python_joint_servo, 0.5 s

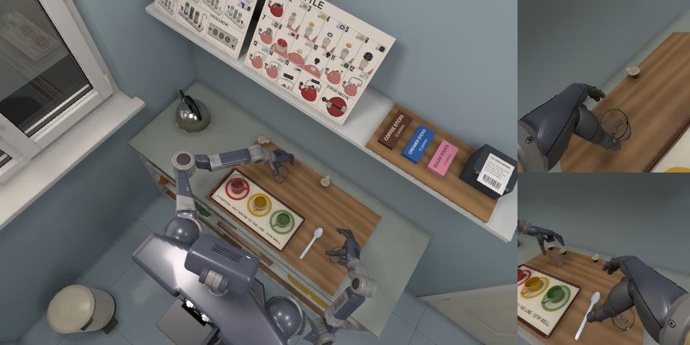R joints 65 43 -39 111 74 -92 21, 455 -232 1063, 3 61 -79, 99 9 11, 90, tips 16 -6 124, 24 99 125, 6 99 125, -10 40 66, -21 39 59. L joints 41 87 -96 75 84 -40 20, 640 146 962, 3 -19 -98, -94 32 -9, 92, tips 15 7 124, 23 -100 126, 6 -101 125, -10 -40 66, -21 -39 60. Torso joints 580. Base. Camera -9 -112 2347, 36 22 -91, 61 -79 5
right.servo_j([1.131, 0.748, -0.678, 1.940, 1.296, -1.601, 0.365])
right.gripper.move(0.090)
right.move_thumb(0.016, -0.006, 0.124)
right.move_index(0.024, 0.099, 0.125)
right.move_middle(0.006, 0.099, 0.125)
right.move_ring(-0.010, 0.040, 0.066)
right.move_little(-0.021, 0.039, 0.059)
left.servo_j([0.712, 1.515, -1.670, 1.306, 1.474, -0.705, 0.352])
left.gripper.move(0.092)
left.move_thumb(0.015, 0.007, 0.124)
left.move_index(0.023, -0.100, 0.126)
left.move_middle(0.006, -0.101, 0.125)
left.move_ring(-0.010, -0.040, 0.066)
left.move_little(-0.021, -0.039, 0.060)
torso.move(0.580)
base.move(0.000, 0.000, 0.000)

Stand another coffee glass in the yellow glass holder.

right.servo_j([1.151, 0.899, -0.549, 1.639, 1.560, -1.727, 0.116])
left.servo_j([0.713, 1.516, -1.671, 1.307, 1.474, -0.706, 0.353])
left.move_little(-0.021, -0.039, 0.059)
